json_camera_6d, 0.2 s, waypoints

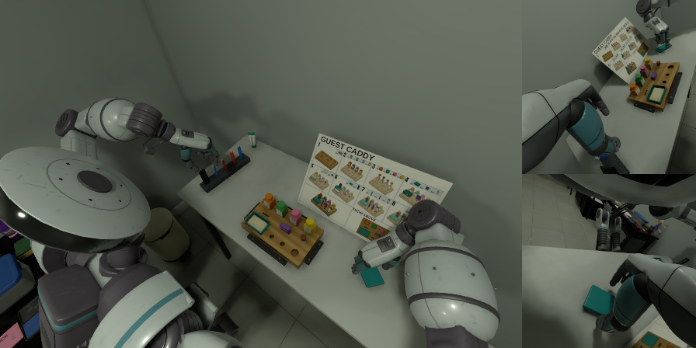R 348 297 741, 13 66 74, -99 17 3, 49, tips 22 11 153, 21 107 155, 9 54 93. L -205 -34 867, 14 65 75, -96 28 -7, 35, tips 22 -20 153, 21 -96 155, 9 -54 93. Camera 1634, -13 -65 -74
{"right": {"position": [0.348, 0.297, 0.741], "rotation": [0.109, 0.736, -0.668, -0.985, 0.168, 0.025], "gripper": 0.049, "thumb": [0.022, 0.011, 0.153], "index": [0.021, 0.107, 0.155], "middle": [0.009, 0.054, 0.093]}, "left": {"position": [-0.205, -0.034, 0.867], "rotation": [0.255, 0.706, -0.661, -0.957, 0.281, -0.069], "gripper": 0.035, "thumb": [0.022, -0.020, 0.153], "index": [0.021, -0.096, 0.155], "middle": [0.009, -0.054, 0.093]}}

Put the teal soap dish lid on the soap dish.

{"right": {"position": [0.352, 0.308, 0.752], "rotation": [0.109, 0.736, -0.668, -0.985, 0.168, 0.025], "gripper": 0.044, "thumb": [0.022, 0.015, 0.153], "index": [0.021, 0.105, 0.155], "middle": [0.009, 0.054, 0.092]}, "left": {"position": [-0.204, -0.034, 0.867], "rotation": [0.254, 0.706, -0.661, -0.958, 0.280, -0.069], "gripper": 0.035, "thumb": [0.022, -0.020, 0.153], "index": [0.022, -0.096, 0.155], "middle": [0.009, -0.054, 0.093]}}
